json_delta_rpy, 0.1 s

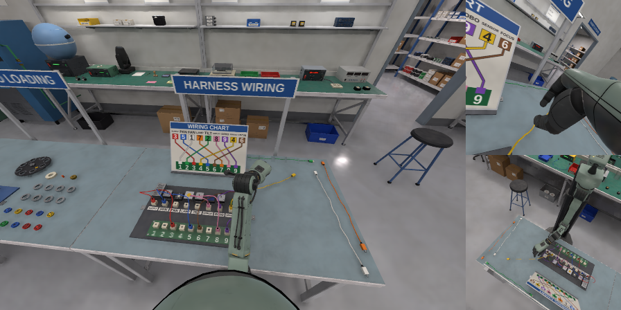R 646 -186 947, 35 -14 -93, 66 -66 35, 11, tips 19 35 149, 20 78 151, 8 53 90, -13 49 80. Base. Head -6 42. Camera 113 -9 1580, 74 -7 -67, -10 -100 0

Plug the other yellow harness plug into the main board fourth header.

{"arm": {"position": {"x": 6.7, "y": -17.6, "z": 0.2}, "rotation": {"roll": -4.7, "pitch": 2.6, "yaw": 4.2}}}
